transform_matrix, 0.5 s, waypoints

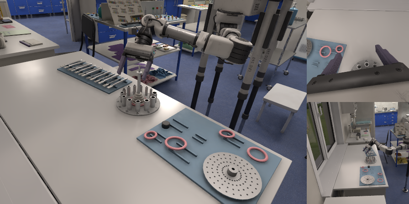R 852 -55 193, 67 28 -69, 39 -92 0, 94. Base. Camera 1337 493 529, -64 -56 -53, -69 72 7
matrix: 0.633 0.393 0.667 0.852 0.273 -0.919 0.283 -0.055 0.725 0.004 -0.689 0.193; gripper: 0.094
base: 0.000 0.000 0.000

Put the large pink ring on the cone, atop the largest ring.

matrix: 0.428 0.732 0.530 0.910 0.468 -0.682 0.563 0.066 0.773 0.007 -0.634 0.225; gripper: 0.093
